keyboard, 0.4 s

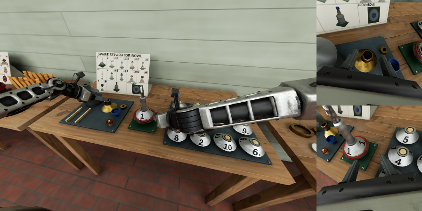R 19 336 339, -29 64 71, 92 0 39, 57. L -328 352 511, 50 65 57, 76 -1 -65, 60. Camera 444, 0 63 78, 100 0 0

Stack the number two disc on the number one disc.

R> d90 f10 s27
